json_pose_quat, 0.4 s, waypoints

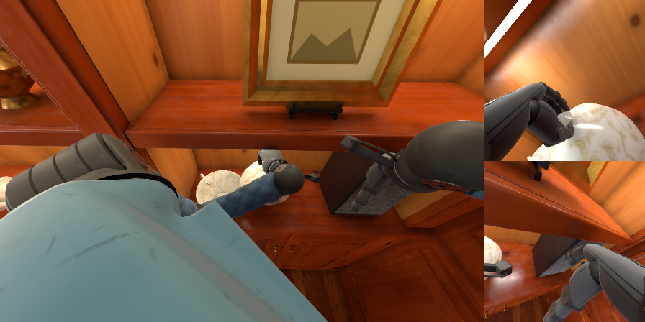R 432 21 359, 0 0 -100, 100 0 0, 96, tips 17 -13 122, 29 106 123, 6 107 125, -18 107 121. L 427 283 221, 20 27 -94, -55 -77 -33, 28, tips 17 -27 123, 26 -70 125, 6 -74 124, -14 -66 121. Camera 86 70 673, 46 49 -73, 73 -69 0
{"right": {"position": [0.432, 0.021, 0.359], "rotation": [0.002, 0.707, 0.707, -0.001], "gripper": 0.096, "thumb": [0.017, -0.013, 0.122], "index": [0.029, 0.106, 0.123], "middle": [0.006, 0.107, 0.125], "ring": [-0.018, 0.107, 0.121]}, "left": {"position": [0.427, 0.283, 0.221], "rotation": [0.161, -0.939, 0.300, -0.053], "gripper": 0.028, "thumb": [0.017, -0.027, 0.123], "index": [0.026, -0.070, 0.125], "middle": [0.006, -0.074, 0.124], "ring": [-0.014, -0.066, 0.121]}}

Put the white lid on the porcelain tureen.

{"right": {"rotation": [0.002, 0.707, 0.707, 0.000]}, "left": {"position": [0.327, 0.357, 0.220], "rotation": [0.172, -0.978, 0.120, -0.022], "gripper": 0.014, "thumb": [0.022, -0.060, 0.109], "index": [0.024, -0.047, 0.118], "middle": [0.006, -0.062, 0.121], "ring": [-0.014, -0.066, 0.120]}}
